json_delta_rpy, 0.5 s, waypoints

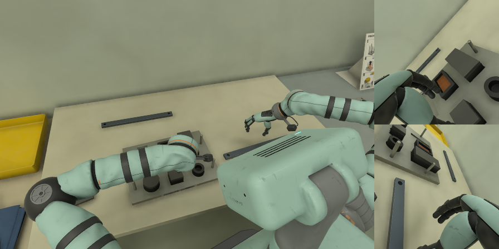R 460 -327 937, 0 0 -100, 75 66 0, 51, tips 13 7 105, 18 71 105, 4 71 105. L 449 34 978, 0 0 -100, -99 16 0, 53, tips 13 -6 105, 18 -72 105, 4 -72 105. Base. Camera 76 205 1583, 60 -34 -72, -46 -89 3

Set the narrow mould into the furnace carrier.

{"right": {"position": {"x": -1.4, "y": -5.2, "z": -17.9}, "rotation": {"roll": -0.3, "pitch": 0.3, "yaw": -2.1}, "thumb": {"thumb_x": 0.2, "thumb_y": -0.6, "thumb_z": 0.0}, "index": {"index_x": 0.0, "index_y": 0.0, "index_z": -0.2}, "middle": {"middle_x": 0.6, "middle_y": 0.1, "middle_z": 0.0}}, "left": {"position": {"x": 1.1, "y": 0.3, "z": -0.7}, "grip": 0.67, "thumb": {"thumb_x": 0.1, "thumb_y": 0.9, "thumb_z": 0.0}, "index": {"index_x": 0.0, "index_y": -0.2, "index_z": 0.0}, "middle": {"middle_x": 0.0, "middle_y": -0.2, "middle_z": 0.0}}, "base": {"forward": 0.0, "left": 0.1, "turn_left": 0.0}}
